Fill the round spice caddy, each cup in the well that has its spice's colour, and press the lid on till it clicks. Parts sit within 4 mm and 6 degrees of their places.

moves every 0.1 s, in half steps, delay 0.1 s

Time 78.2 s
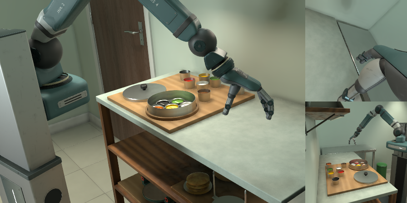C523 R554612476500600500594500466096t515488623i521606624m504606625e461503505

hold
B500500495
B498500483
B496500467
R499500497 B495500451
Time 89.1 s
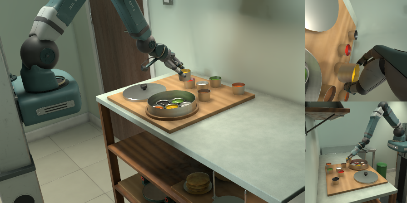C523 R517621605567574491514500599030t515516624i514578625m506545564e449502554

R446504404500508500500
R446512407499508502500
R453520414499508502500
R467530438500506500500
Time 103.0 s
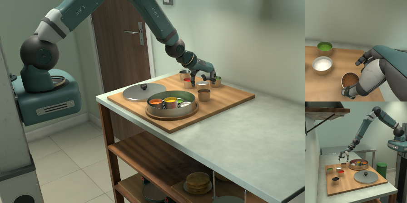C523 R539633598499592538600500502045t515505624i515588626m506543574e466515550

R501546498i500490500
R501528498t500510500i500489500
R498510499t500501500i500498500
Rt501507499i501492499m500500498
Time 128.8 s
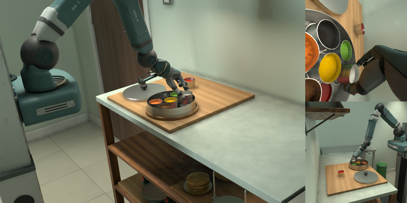C523 R518637583550584479539500592031t515514624i515577625m506545563e459508550

R500518500t500505500i501495500
Rt500499500i500501500
Rt501497500i500503500
Rt501496500i500504500
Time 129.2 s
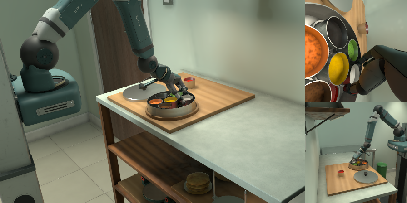C523 R518640583550584479539500592034t514512624i515579626m506545563e461510551

R500500500
Rt500499500i500503500m500499503
Rm500500506
Rt500501500m500499507
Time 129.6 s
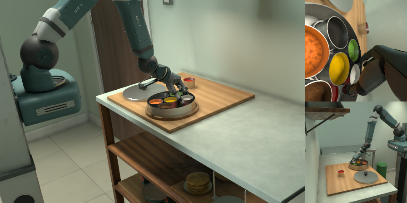C523 R518640583550584479539500592038t515510624i515582626m506544566e461510551

Rm500500506
Rm500500505
hold
Rm500500502
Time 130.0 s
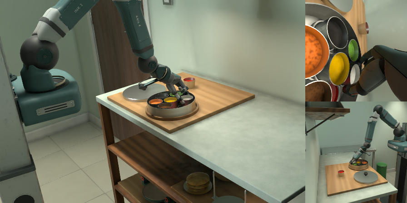C523 R518640583550584479539500592037t515510624i515583625m506544573e461510551

R500498500
R500482500m500500501
R501464503t500495500i500506500
R502440511503504507500
R507426526504506512500
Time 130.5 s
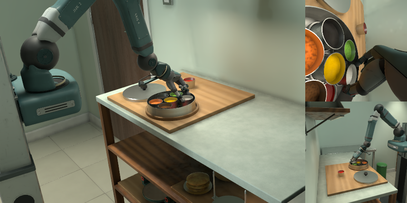C523 R518635583549585479539500592041t515508624i515586626m506544574e456505549

R513436554508508517500
R518458579508508520500
R521480595510508521500
R522494601511510519500
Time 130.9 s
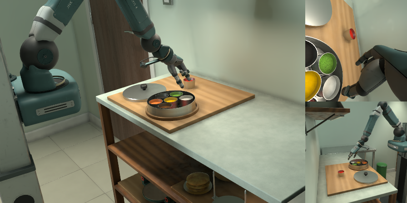C523 R521624596537591482544500590045t515506624i515589625m506544574e452502550

R521500600511512519500
R521500600513514520500
R519502601514516519500
R518504600514518519500
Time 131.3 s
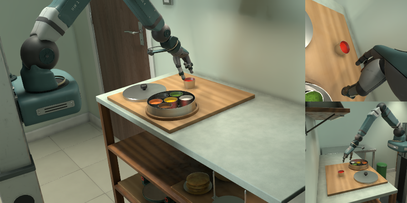C523 R525624617521597486553500585045t515506624i515589625m506544574e455510559

R518512596512518518500
R518520589513518516500
R512526565511512509500
R505528537
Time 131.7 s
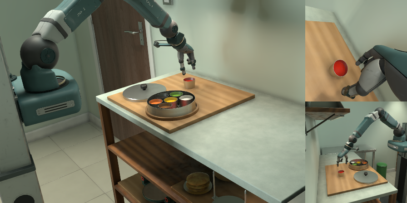C523 R529627636507600493563501577045t515506624i515589625m506544574e458522567

R500520514
hold
hold
hold
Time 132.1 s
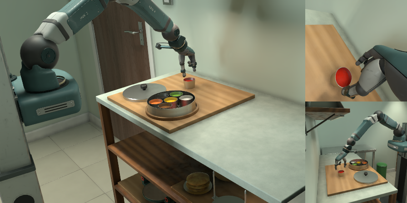C523 R529630639507600494564500577045t515506624i515589625m506544574e459524569

R500520500
R501540498t500506500i500495500
R501550498t500512500i500489500
R500546500t500512500i500489500
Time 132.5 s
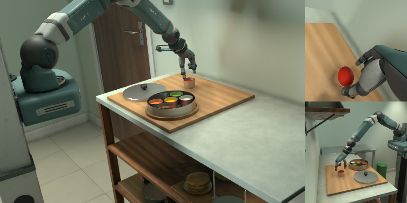C523 R529636639507600494564500577041t515509624i515586626m506544574e460529570

R498528499t500510500i500489500
R500510500t501501500i501497500
Rt501504499i501494499m500500497
Rt501509499i501490499
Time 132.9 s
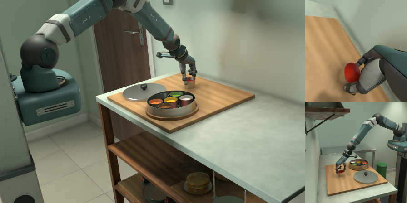C523 R529640639507600495564500577032t515514625i515579626m506544574e461531571

Rt501511499i501489499m500500497
Rt500513499i501488499m500500497
R498498499t501514498i502487498m500500497
R500480500t501515498i502485498m500500497
R500456500t501516498i501484498m500500497
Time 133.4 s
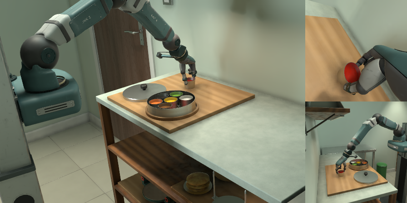C523 R529640639507600494564500577031t515515624i515578625m506544569e461530571

R499424494
R496406481500502500500t501518497i501482497m500500497
R488422449500506500500
R482452419499508502500t501520496i502480496m500501498
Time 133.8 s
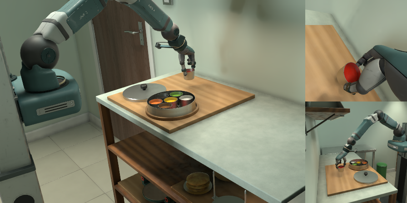C523 R528624636507600495564499576030t515515624i515578626m506544565e457517565

R478478399499510502500
R478494392500512500500
R477502389500514500500
R477502389499514502500t501521496i503480496m500500499
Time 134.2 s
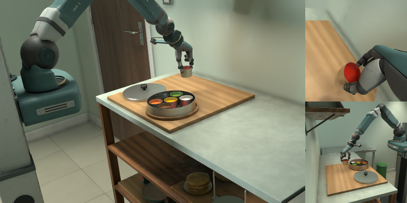C523 R523620615507600495570499571030t515515624i514578625m506545564e453505554

R477502389499514502500
R477502389499516502500
R478500388499516502500
R480502389499516502500
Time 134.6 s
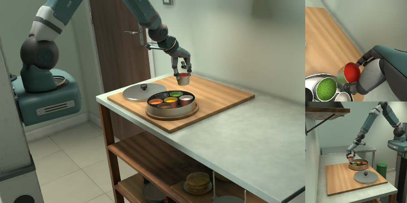C523 R518621593506600494578499563030t515515624i515578625m506545563e450497544

R479508390500518500500
R480516396500518500500
R486526424499514502500
R494532455
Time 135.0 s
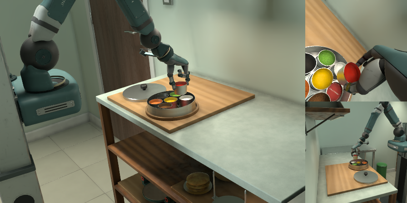C523 R513623571505600493585499552030t515515624i515578625m506545563e449494537

R499524480497502501500
hold
hold
R501498498
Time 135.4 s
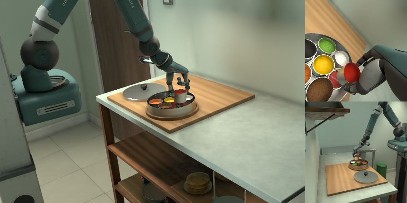C523 R513627567504600492586500551030t515516624i515578625m506545563e451496537

hold
hold
R500518500
R501536503
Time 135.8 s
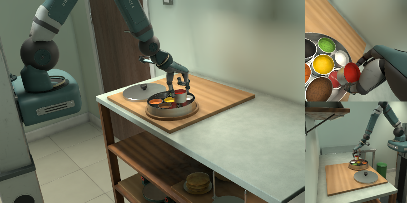C523 R513627567504600492586500551030t515516624i515578625m506545563e452496537

R501548503
R500546500
R498540499
R500530500t502516498i501485498
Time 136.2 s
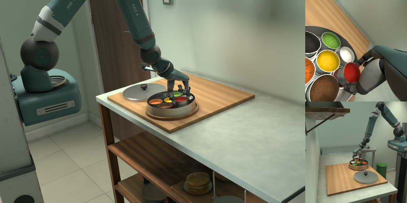C523 R513637567504600492586501551030t515516624i515578625m506545563e459503540

R500516500t501505500i501495500
R500504500t500499500i500501500
Rt500497500i500503500
Rt500496500i500504500
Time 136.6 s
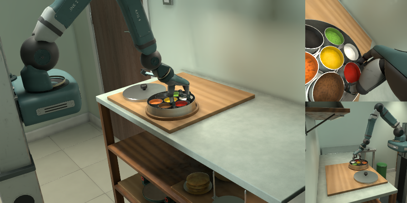C523 R513640567504600492586500551033t515514625i515580626m506545563e460504541

hold
Rm500499503
Rm500499506
R500500500m500500506
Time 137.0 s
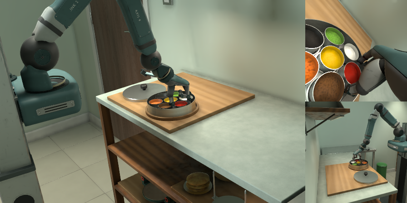C523 R513640567504600492586500551037t515511625i515583626m506544565e460504541

Rm500500506
Rm500500505
hold
Rm500500502
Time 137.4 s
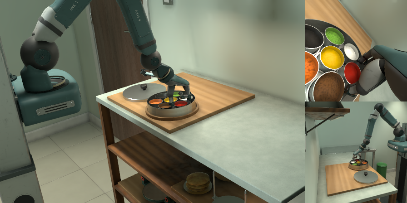C523 R513640567504600492586500551038t515510625i515583626m506544573e460504541

R500496500
R500480500m500500501
R499460502t500505500i500496500
R493438510497492498500
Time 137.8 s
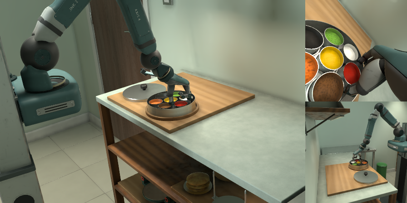C523 R513637567504600492586500551037t515510625i515583626m506544574e457501540

R486428522493482496500i500496500
R476440537490474493500t500501500
R470460550489468491500t501507499i501492499m500500499
R467478557489466491500t500503500i500496500m500499500
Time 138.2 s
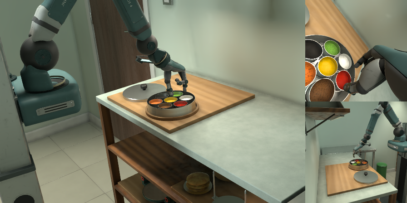C523 R509624573510599488578500563031t515515625i515578626m506544574e447493539

R466490559489466491500t500501500i500501500m500500501
R463498560491466489500t500498500m500500501
R462500561492466490500
R461502563493466488500t500499500
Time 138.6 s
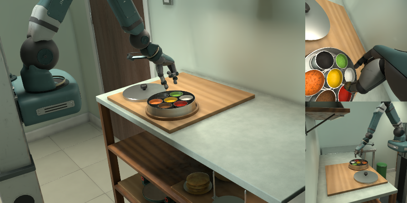C523 R503622584521597485559500580028t515517624i515577625m506544575e443493544

R461502563493466488500
R458502563494466487500
R457502565494466487500
R457504565495466485500
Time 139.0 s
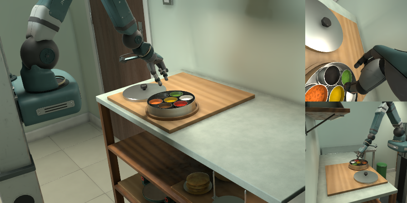C523 R495622597534593487537500593029t515516624i515577625m506544575e440494550

R458504568495466485500
R455502568497466483500
R454502570499466483500
R451504571499468483500
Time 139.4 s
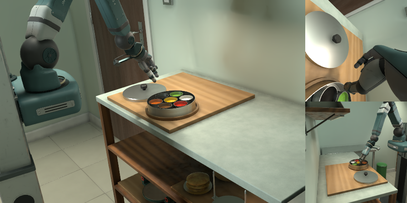C523 R487623611547588494513500599029t515516624i515577625m506544575e437496556

R452506573499468483500
R450514575500468481500
R453522572502470482500
R464530555502480489500
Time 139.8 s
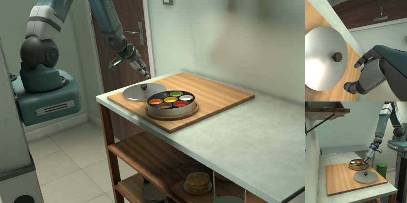C523 R478625627558581506489500599029t515516624i515577625m506544575e434501565

R476534532501490496500
R488524514501496498500
hold
hold
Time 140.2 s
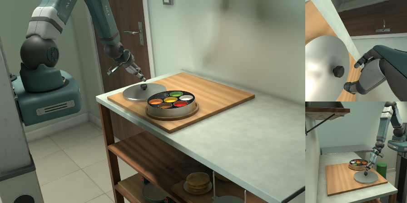C523 R474630633561579511482500598029t515516624i515577625m506544575e434505570

hold
R497520501
R497540501t500506500i500494500
R499550502t500512500i500488500
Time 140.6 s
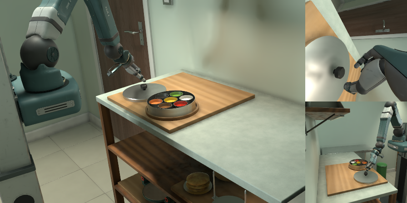C523 R474633633561579511482500598028t515517624i515577625m506544575e435508573

R499546502500500500500t500512500i500488500
R500528500t500504500i500495500
R500510500t501504499i501496499m500500499
Rt501506498i501493498m500500497
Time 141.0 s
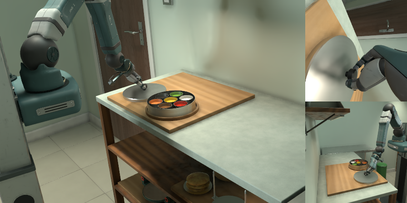C523 R474640634561579511482500598016t515524625i515568626m506543575e437513576

Rt501510498i501489498
Rt501511498i501489498m500500497
Rt501512497i501488497m500500497
Rt502513497i502487496m500500497
Rt501509498i501491497m500500497
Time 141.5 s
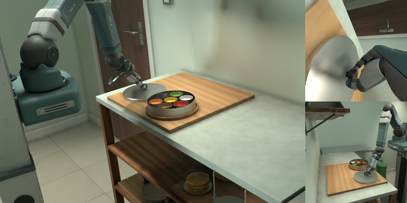C523 R474640634561579511482500598015t515525624i515567626m506544570e437513576

R500496500i501493498m500500497
R500480500t501508498m500500497
R500458500m500500497
R501428498t500510498i501490498m500500497
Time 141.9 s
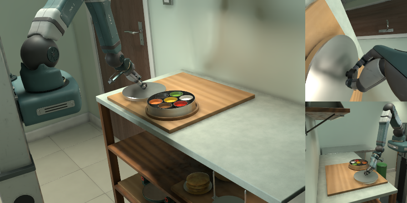C523 R474636634561579511482500598015t516525624i515567625m506544566e436509574

R505410489500502500500t500509498i501491498
R521424461500508500500t500511498i501489498m500501498
R538454432500514500500t500512498i501487497
R549482415500520500500t500514497i502486496
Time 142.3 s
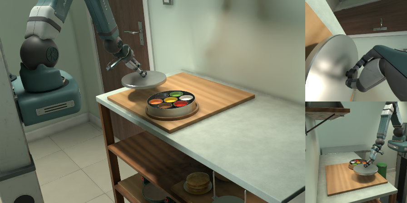C523 R477622626561579508487500599015t516525624i515567626m506545563e433498562

R553496408500522500500t500516496i502484495
R554502407498522499500t501518495i503483495
R556502405498522499500
R556502405500524500500t500518495
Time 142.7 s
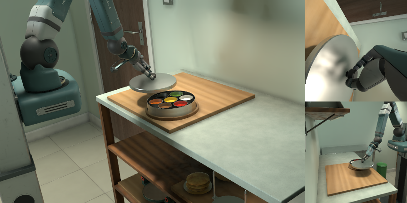C523 R488622607562579498503500600015t516526624i515566625m506545563e437495555

R556502405500526500500
R556504405498526499500
R552506410498524499500
R542512429498518499500
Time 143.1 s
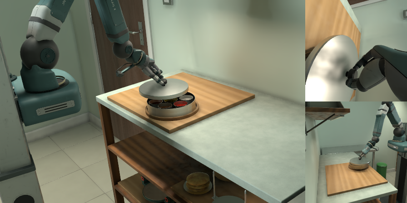C523 R499623588560579488521500598014t515526624i516567626m506545563e443495548

R529516452498512499500
R515512474500506500500
hold
R502498497500500500500
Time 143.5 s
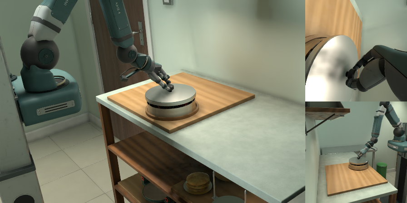C523 R502625581559579484526500596014t515526624i516567626m506545563e447496547

hold
R500500500500500500500
R500510500
R500520500
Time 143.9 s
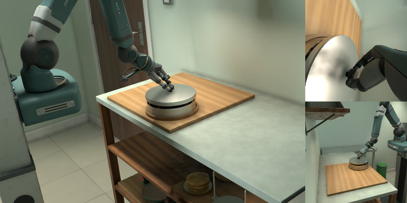C523 R503626581559579484526500596014t515526624i516567626m506545563e447497547

R500522500
R500518500
R500516500
R500514500
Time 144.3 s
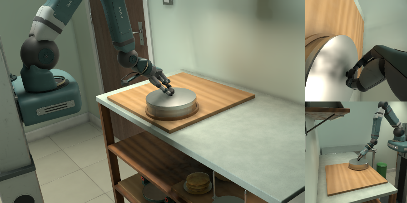C523 R503630581559579484526500596014t515526624i516567626m506545563e451500550

R498510499
hold
hold
R501508498t501516496i502484495
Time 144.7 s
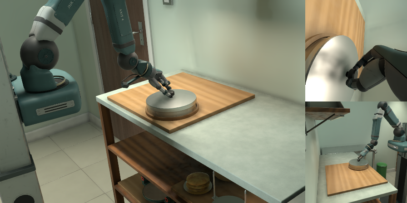C523 R502631581559579484526500596014t515526624i516567626m506545563e451501550

R501514498
R503520499t502514496i502486496
R503526499
R504528501t503513497i502487497
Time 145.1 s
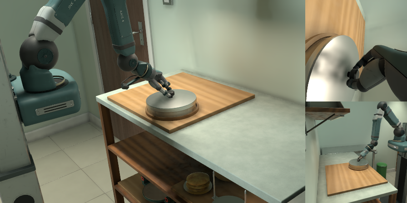C523 R502634581560579484526500596012t514527624i516565625m506545563e453504551

R504524501
R504530501
R507534500
R507534500
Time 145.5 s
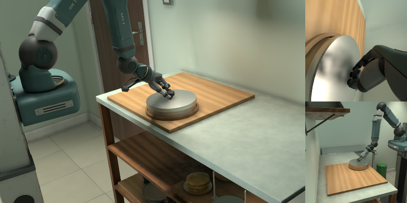C523 R502634581561578485526498596012t512528623i515565625m506545563e454505552

hold
hold
R506520502
R506508502
R504498501
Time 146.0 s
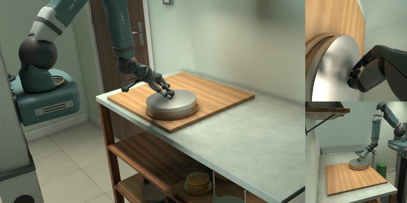C523 R502634581560578484526499596012t512528623i515565625m506545563e454504552

R502492501
R502492501t502510498i501490497
hold
hold
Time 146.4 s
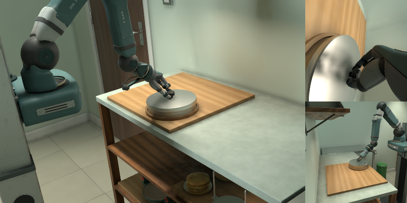C523 R503634581559579484526500596012t515527624i516564625m506545563e453503551

Rt500511497
hold
R498496499
R498500499t500508498i501492498
Rt500503499i500497499
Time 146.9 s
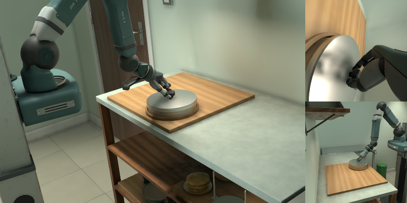C523 R503634581559579484526500596012t515527624i516564625m506545563e453503551

Rt500499500i500501500
Rt500496500i500503500
Rt500495500i500505500
Rt501491500i500509500m500499505
Rt500494500i499509500m500498507
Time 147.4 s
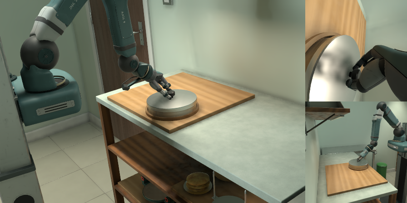C523 R503634581559579484526500596019t514523624i516569625m506545563e453503551

Rt500497500i499505500m500498507
R500500500m500500506
R500486500i500499500m500501504
R500468500m500501503
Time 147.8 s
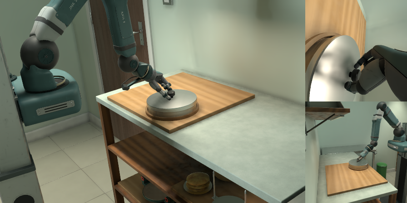C523 R503633581559579484526500596026t515518624i515576625m506543572e452502551

R497446498
R492428494
R487418491
R482420488
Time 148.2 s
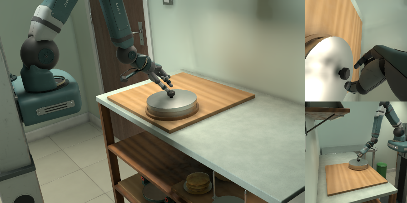C523 R502621581559579484526500596025t515518624i515575625m506544574e441492543

R483438489
R489458491
R496480495
hold
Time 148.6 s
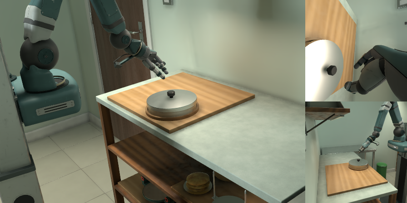C523 R498609579559579484526500597025t515518624i515575625m506544574e432486536

R500500500
hold
hold
hold
